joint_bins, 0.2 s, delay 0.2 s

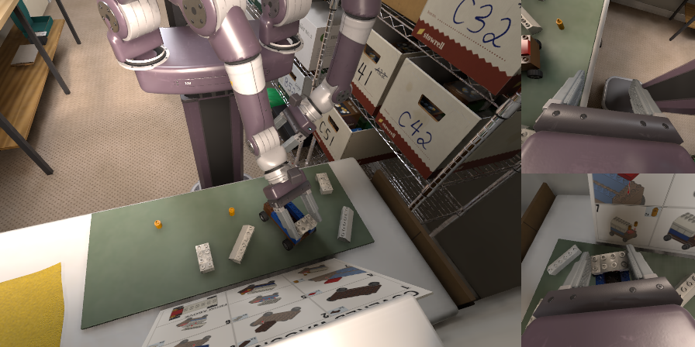R joints -36 42 50 69 23 -34 171, 536 97 88, 74 27 -62, 34 -94 0, 62. L joints 24 8 80 92 68 47 0, 264 114 95, 2 -73 -69, -100 -3 0, 81. Torso joints 850. Base. Camera 772 -114 645, -58 22 -79, 30 95 5

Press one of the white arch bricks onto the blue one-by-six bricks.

128 131 128 126 128 127 128 142 128 128 128 128 128 128 128 219 128 128 128 128
